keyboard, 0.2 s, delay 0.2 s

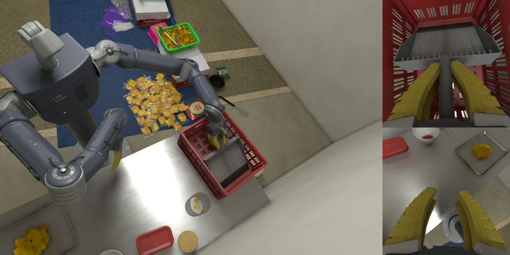R -192 1103 285, -14 73 -67, -98 0 21, 47. L 361 1155 446, 32 85 -42, -80 1 -60, 17. Camera 1296, 16 90 41, 98 -18 0

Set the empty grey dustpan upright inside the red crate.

R> x1 L> a9 f33 w12 i5 j4 x17
